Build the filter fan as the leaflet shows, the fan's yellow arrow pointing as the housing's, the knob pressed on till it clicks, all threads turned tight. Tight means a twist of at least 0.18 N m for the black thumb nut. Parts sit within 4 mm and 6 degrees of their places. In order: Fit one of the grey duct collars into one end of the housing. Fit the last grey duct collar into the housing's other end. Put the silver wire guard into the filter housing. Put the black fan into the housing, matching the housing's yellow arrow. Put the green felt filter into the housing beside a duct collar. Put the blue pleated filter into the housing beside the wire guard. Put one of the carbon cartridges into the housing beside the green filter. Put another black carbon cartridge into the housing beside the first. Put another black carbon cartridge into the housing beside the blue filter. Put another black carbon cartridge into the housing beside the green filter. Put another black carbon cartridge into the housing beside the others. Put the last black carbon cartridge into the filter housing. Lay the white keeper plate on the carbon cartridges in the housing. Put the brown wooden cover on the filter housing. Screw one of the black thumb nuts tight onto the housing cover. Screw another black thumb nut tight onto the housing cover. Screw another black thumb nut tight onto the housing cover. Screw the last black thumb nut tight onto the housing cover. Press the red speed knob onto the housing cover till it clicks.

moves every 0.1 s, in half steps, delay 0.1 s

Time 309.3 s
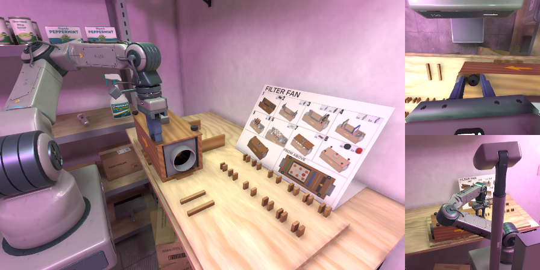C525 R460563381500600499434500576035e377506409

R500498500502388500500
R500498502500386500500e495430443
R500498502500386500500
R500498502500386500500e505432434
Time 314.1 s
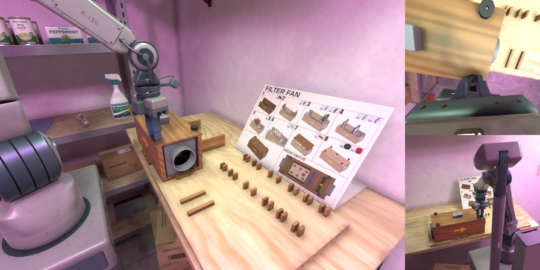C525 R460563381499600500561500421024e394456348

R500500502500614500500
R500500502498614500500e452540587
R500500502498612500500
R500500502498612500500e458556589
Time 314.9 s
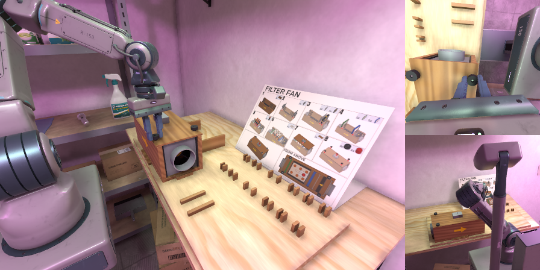C525 R460563381500600500416500446024e377474381

R502502500498612500500e488576577
R502502500500614500500
R502502500500614500500
R502502500498614500500e502576561
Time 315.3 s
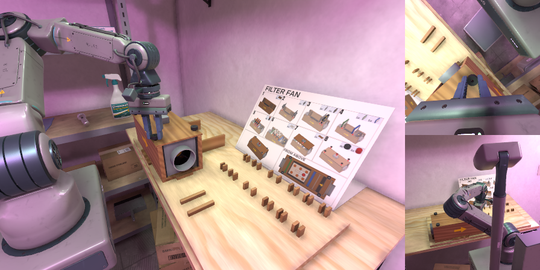C525 R460563381500600500403500526024e375489396

R502502500498614500500
R502502500498606500500e512574550
R502502500500566500500
R502502500498526500500
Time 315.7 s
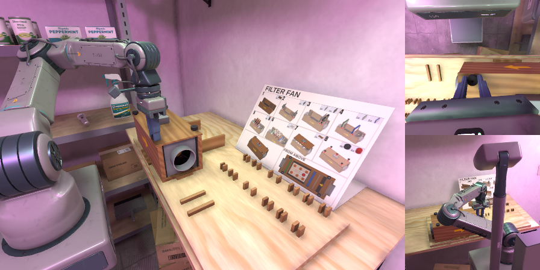C525 R460563381500600500449500586024e376504408

hold
hold
R502502500500498500512
hold
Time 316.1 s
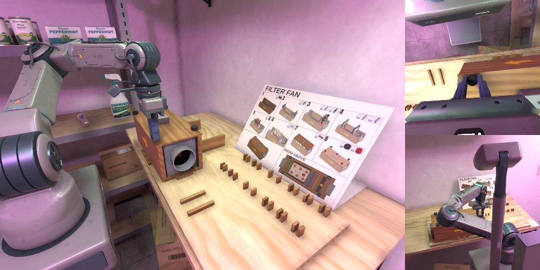C525 R460563381499600500454500589024e377507409

hold
hold
R498498500500492498500
R500498500500454500500
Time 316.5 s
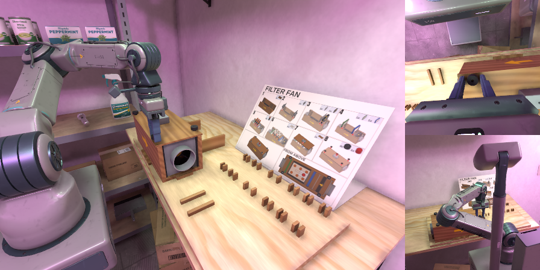C525 R460563381500600500453500588036e377507409

R498500500500412500500e489446464
R500500498500390500500
R498498498500386500500e491430446
R500498500500386500500
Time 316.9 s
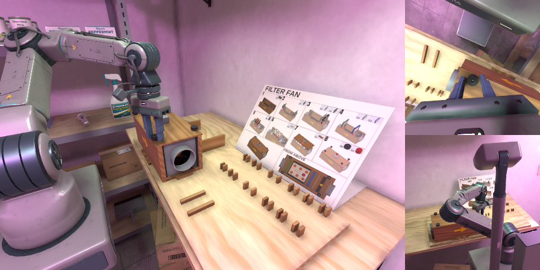C525 R460563381500600500410500543036e375497402

R500500500500386500500
R500500500500386500500e507430432
R498500500500386500500
R498500500500388500500e518436428
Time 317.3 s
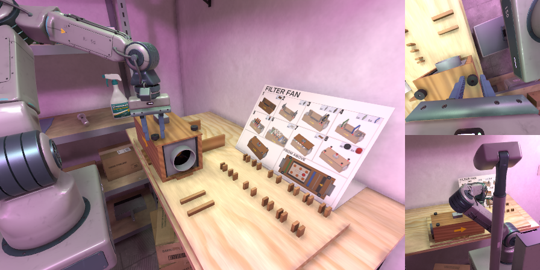C525 R460563381500600500407500462036e375482389

R500500500500388500500
R502498500500386500500e531442421
R500498500500386502500
R500498500500388500500
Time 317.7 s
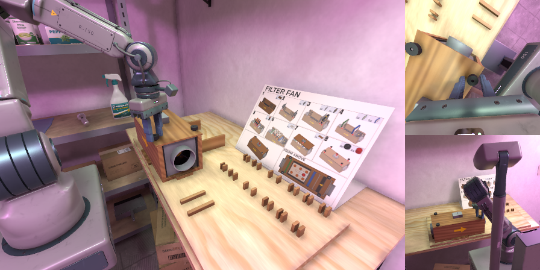C525 R460563381500600500466500406036e380468373

R500500500500388500500e543458419
R500500500500388500500
R500500500500386500500e546472427
R500500500500386500500
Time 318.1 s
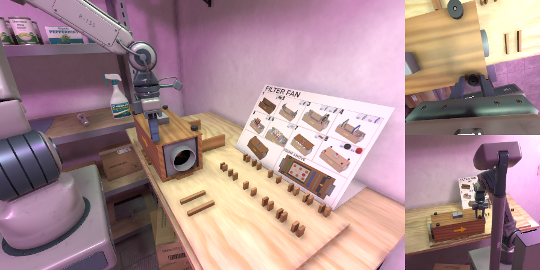C525 R460563381500600500546500411036e389459355

R500500500500388500500
R500500500500388500500e532490460
R500500500500388500500
R498500500500388500500
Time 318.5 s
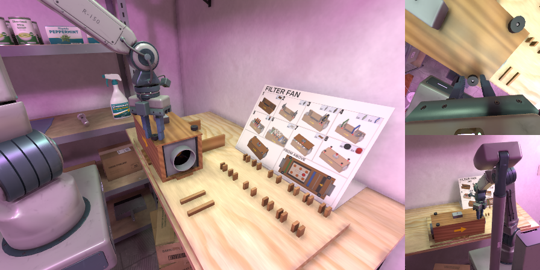C525 R460563381500600500597500474036e398455343

R500500500500386500500
R500500500500386500500
R500498500500388500500
R500498500500388500500
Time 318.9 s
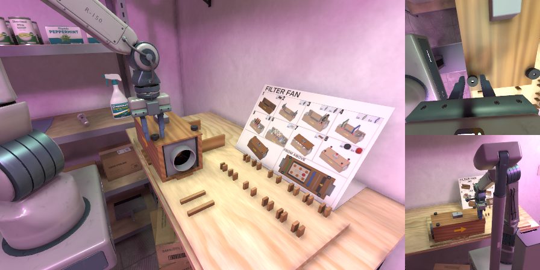C525 R460563381500600500585500553036e402454338

R500500500500386500500e502500498
R500500500500386500500
R500500500500394500500
R500500500500432500500
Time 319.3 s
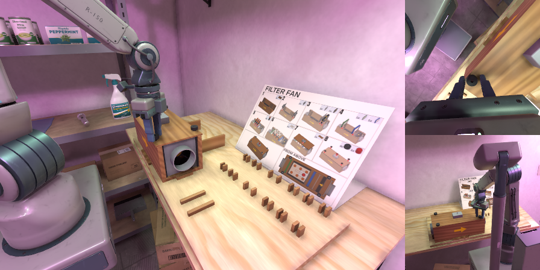C525 R460563381500600500518500598036e403454337

hold
hold
hold
R500500500500500500465
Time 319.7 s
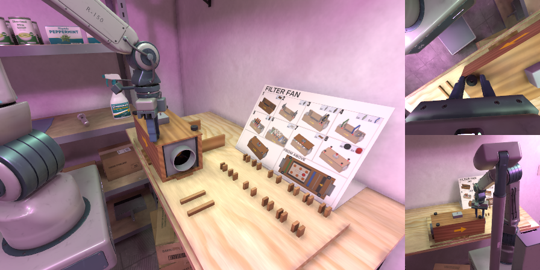C525 R460563381500600500498500600036e404454336

hold
hold
hold
R500500502500524500500
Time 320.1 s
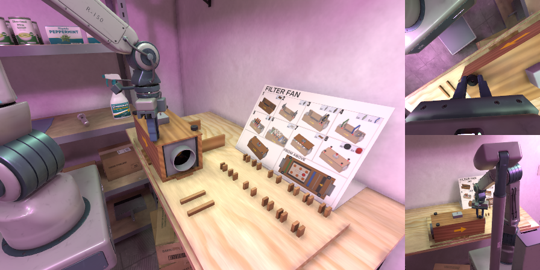C525 R460563381500600499498501600025e404454336

R500500502500568498500
R500500502500602498500
R500500502500614500500
R500500502502614500500e491500511
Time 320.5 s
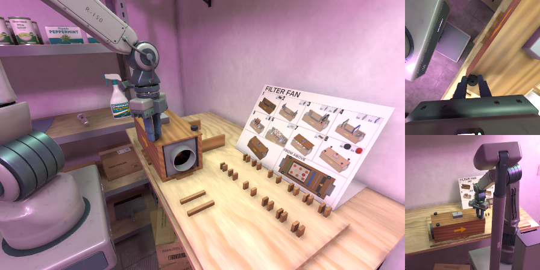C525 R460563381500600499549501587025e403454337

R500500502500614500500
R500500500500614500500
R500500500500614500500e482504516
R498500500500614500500
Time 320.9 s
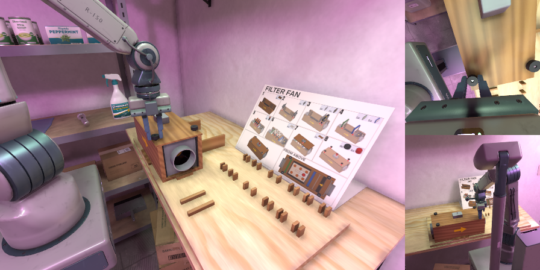C525 R460563381500600500597500523025e402454338

R498500500500614498500
R498500500500614500500e476504529
R498500500500614500500
R498500500500614500500e461514551
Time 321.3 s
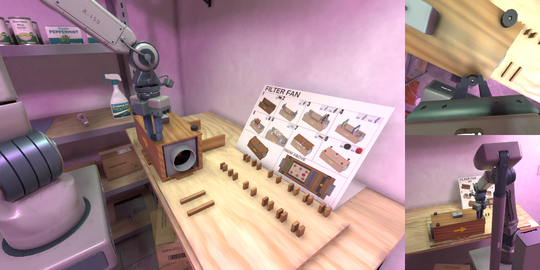C525 R460563381500600500582500443025e398455343

R498500500500612500500
R498500500498614500500e452528572
R498500500498614500500
R498502500498614500500e450542586
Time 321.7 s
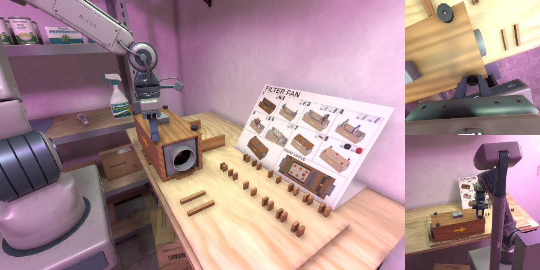C525 R460563381500600500513500401025e389459355

R498502500498612500500
R498502500498612500500e458556589
R498502500498612500500
R498502500498614500500
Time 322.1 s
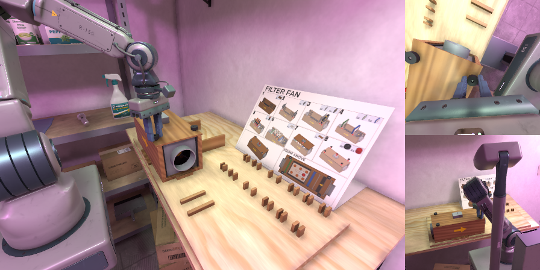C525 R460563381500600500436500423025e380468373

R498502500500614500500e477570582
R498502500500614500500
R500502500498612500500
R500502500498612500500e495574570
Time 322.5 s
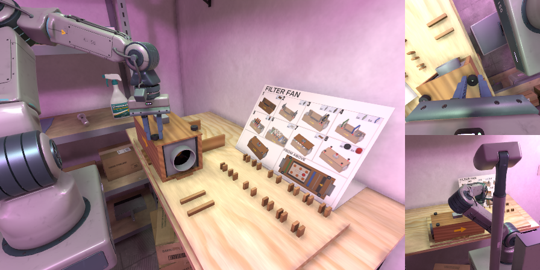C525 R460563381500600500400500495025e375482390

R500502500498614500500
R500502500500614500500e504578561
R500502500500614500500
R500502500498588500500
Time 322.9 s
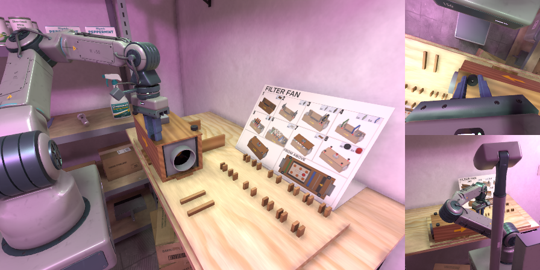C525 R460563381500600500429500570025e375498403

R500502500498544500500
hold
hold
R500502500500498498510
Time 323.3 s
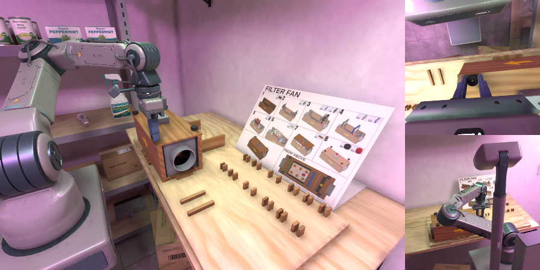C525 R460563381499600500453500588025e376505408

hold
hold
hold
R500498498498492500500
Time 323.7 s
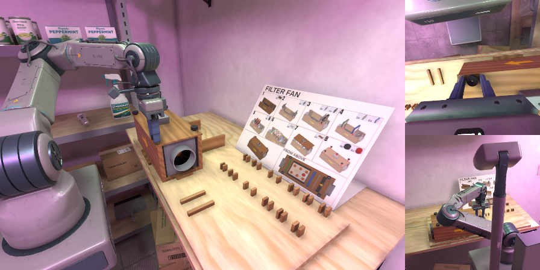C525 R460563381500600500453500588035e376505408

R500498500500454500500e496474483
R500500500500412502500
R500500500500390502500
R500498500500386500500e493428443
